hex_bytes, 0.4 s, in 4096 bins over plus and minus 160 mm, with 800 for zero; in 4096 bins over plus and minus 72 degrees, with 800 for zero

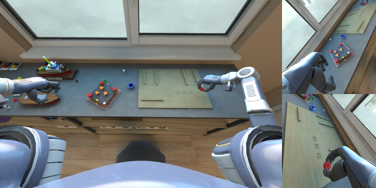R 438 568 407, 0 100 0, -70 0 71, 23, tips 16 27 124, 23 65 125, 7 65 126, -10 41 58, -21 41 52. L -420 400 242, 1 100 0, -48 0 -88, 21, tips 17 -22 107, 17 -72 108, 6 -43 74, -10 -40 66, -21 -39 60. Base. Head 0 57. Camera 632, 0 84 54, 100 0 0

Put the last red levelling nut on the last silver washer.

8057FD65D800800800EA88008008008008008008008008007FF80F7F37FB80E7F1800800800800800800C8E800800800800800800800800800800800800800800800800800800800800
